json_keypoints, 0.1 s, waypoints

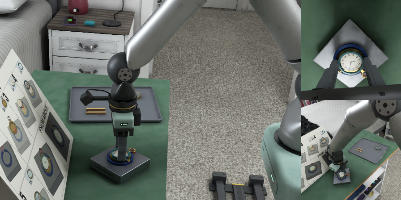R 521 77 53, -1 0 -100, 19 -98 0, 46. Base. Camera 441 1099 708, 1 -90 -45, -100 -5 6
{"arm": {"points": [522.1, 77.4, 173.0, 515.3, 109.7, 53.0, 527.6, 44.8, 53.0]}, "base": [0.0, 0.0, 0.000]}

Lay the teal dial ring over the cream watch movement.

{"arm": {"points": [521.7, 77.6, 170.1, 515.6, 108.0, 50.1, 527.4, 46.5, 50.2]}, "base": [0.0, 0.7, 0.000]}
